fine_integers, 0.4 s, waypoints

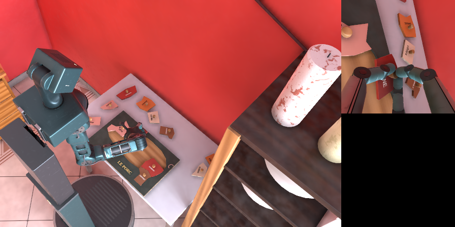R 422 -12 79, 71 31 -63, 63 -67 39, 7, tips 0 -15 152, 4 2 147, -14 8 152. Base. Camera -202 -645 1736, 42 30 -86, 68 -73 8
42192,-1230,7895,24972,12477,13276,681,0,-1497,15157,362,209,14705,-1383,798,15157,0,0,0

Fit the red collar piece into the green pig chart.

40279,311,6194,24637,14234,13424,0,-100,-497,14657,189,125,14590,-286,-200,14457,-21,0,1
